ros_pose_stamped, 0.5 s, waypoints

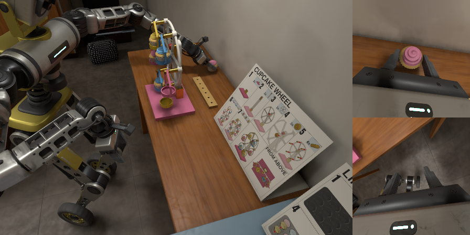R 388 -213 139, 17 18 -97, 20 -97 -14, 64. L 621 535 42, 69 30 -66, 40 -92 0, 58. Base. Camera 670 -656 768, -15 70 -70, 98 21 0
right_pose: {position: {x: 0.3883, y: -0.2126, z: 0.1391}, orientation: {x: -0.988, y: -0.095, z: -0.095, w: 0.081}}
right_gripper: {position: 0.0636}
left_pose: {position: {x: 0.6213, y: 0.5353, z: 0.0424}, orientation: {x: -0.892, y: -0.184, z: -0.405, w: 0.084}}
left_gripper: {position: 0.0579}
base: {forward: 0.0000, left: 0.0000, turn_left: 0.000}

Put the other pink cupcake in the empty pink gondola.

right_pose: {position: {x: 0.3881, y: -0.2128, z: 0.1388}, orientation: {x: -0.988, y: -0.095, z: -0.095, w: 0.081}}
left_pose: {position: {x: 0.5707, y: 0.5082, z: 0.2130}, orientation: {x: -0.885, y: -0.231, z: -0.404, w: -0.009}}
left_gripper: {position: 0.0540}
base: {forward: 0.0002, left: -0.0001, turn_left: 0.000}
